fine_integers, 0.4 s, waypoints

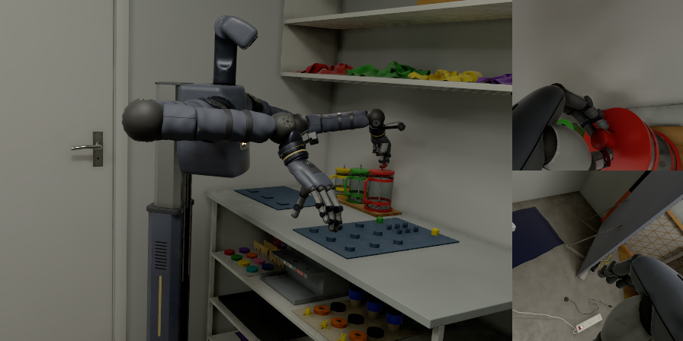R 399 -441 240, 0 0 -100, 87 -50 0, 96, tips 15 -12 123, 21 106 124, 4 106 125, -13 107 122, -28 104 102. L 568 639 209, 0 0 -100, -32 -95 0, 19, tips 15 -31 124, 24 -64 125, 6 -65 125, -10 -43 56, -22 -42 51. Base. Camera 495 -1617 565, -20 96 -19, 98 21 5
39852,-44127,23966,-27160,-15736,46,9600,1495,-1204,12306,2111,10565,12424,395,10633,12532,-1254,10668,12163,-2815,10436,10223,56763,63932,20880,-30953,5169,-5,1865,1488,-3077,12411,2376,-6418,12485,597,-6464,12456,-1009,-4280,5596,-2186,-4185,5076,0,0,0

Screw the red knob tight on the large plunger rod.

39938,-44047,23985,-27168,-15738,62,9600,1492,-1200,12307,2112,10562,12425,393,10631,12533,-1256,10666,12164,-2816,10434,10224,56773,63963,20504,-26885,16311,21,398,1513,-4385,12075,2266,-5846,12308,618,-5912,12235,-1018,-4319,5575,-2147,-4185,5068,3,1,0
